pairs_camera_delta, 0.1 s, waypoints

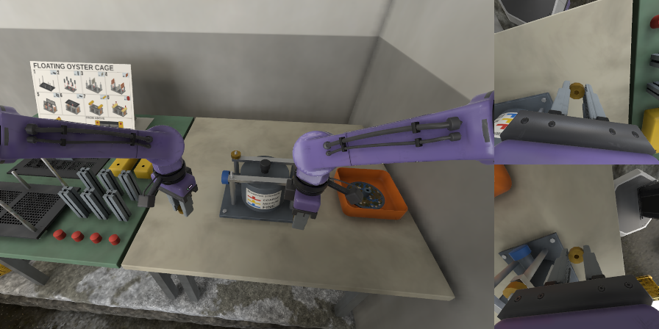R 128 132 541, -1 74 68, -24 66 -71, 27. L -171 114 587, 0 74 68, -87 -33 37, 27. Base. Camera 557, 0 -74 -68

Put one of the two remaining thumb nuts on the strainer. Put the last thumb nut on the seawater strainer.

R: position x=+0 y=-84 z=-30 rotation rx=+0.0 ry=-36.3 rz=-33.9 grip=-10 | L: position x=+42 y=-50 z=-16 rotation rx=-0.1 ry=-35.4 rz=-32.3 grip=-27 | base forward=+0 left=+0 turn_left=+0.0
